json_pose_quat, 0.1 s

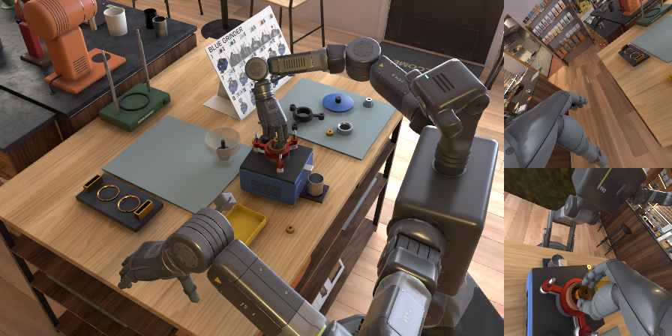R 492 -211 183, 0 0 -100, -77 64 0, 25, tips 16 26 125, 23 67 126, 6 66 125, -10 42 56, -22 41 51. L 399 487 408, 0 0 -100, -100 0 0, 96, tips 15 12 123, 21 -106 124, 4 -106 125, -13 -107 122, -28 -104 102. Base. Camera 27 858 1142, 34 -65 -68, -90 -44 -2
{"right": {"position": [0.492, -0.211, 0.183], "rotation": [0.000, 0.424, -0.906, 0.002], "gripper": 0.025, "thumb": [0.016, 0.026, 0.125], "index": [0.023, 0.067, 0.126], "middle": [0.006, 0.066, 0.125], "ring": [-0.010, 0.042, 0.056], "little": [-0.022, 0.041, 0.051]}, "left": {"position": [0.399, 0.487, 0.408], "rotation": [0.001, -0.707, 0.707, 0.000], "gripper": 0.096, "thumb": [0.015, 0.012, 0.123], "index": [0.021, -0.106, 0.124], "middle": [0.004, -0.106, 0.125], "ring": [-0.013, -0.107, 0.122], "little": [-0.028, -0.104, 0.102]}, "base": [0.000, 0.000, 0.000]}

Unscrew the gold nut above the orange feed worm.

{"right": {"position": [0.492, -0.213, 0.184], "rotation": [0.001, 0.175, -0.984, 0.002], "gripper": 0.030, "thumb": [0.015, 0.024, 0.124], "index": [0.023, 0.069, 0.125], "middle": [0.006, 0.069, 0.125], "ring": [-0.010, 0.040, 0.062], "little": [-0.021, 0.039, 0.057]}}
